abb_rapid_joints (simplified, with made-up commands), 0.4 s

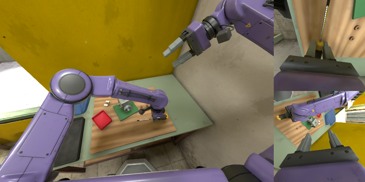R joints 145 55 63 92 6 -98 68, 460 -167 456, 0 69 -72, 0 72 69, 58. L joints 116 -11 60 88 -41 -67 13, 388 -137 85, 0 -5 -100, 100 3 0, 26. Torso joints 684. Base. Camera 129 -7 639, 67 -4 -74, -7 -100 0
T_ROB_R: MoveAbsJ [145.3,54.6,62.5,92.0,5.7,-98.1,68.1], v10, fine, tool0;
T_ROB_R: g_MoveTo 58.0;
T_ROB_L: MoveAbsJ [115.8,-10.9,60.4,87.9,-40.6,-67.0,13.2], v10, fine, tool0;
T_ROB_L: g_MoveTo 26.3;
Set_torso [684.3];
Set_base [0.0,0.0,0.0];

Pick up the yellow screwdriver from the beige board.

T_ROB_R: MoveAbsJ [145.2,54.7,62.5,92.6,5.2,-97.3,67.9], v10, fine, tool0;
T_ROB_L: MoveAbsJ [120.2,13.1,68.0,102.3,-41.9,-61.4,4.3], v300, fine, tool0;
T_ROB_L: g_MoveTo 0.0;
